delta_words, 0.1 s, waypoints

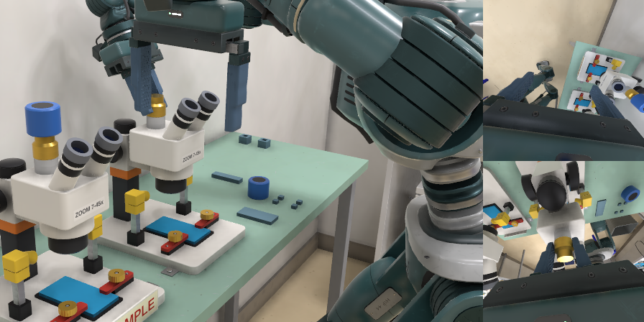R -147 302 1082, 42 88 -24, 47 1 88, 34. L -53 189 667, -1 100 1, -87 -1 48, 110. Base. Camera 541, 2 35 94, 100 -4 0

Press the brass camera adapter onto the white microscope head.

R left 1 down 20 away 1 tipaway 1 close 34 L left 3 down 1 tipaway 0 B500500500
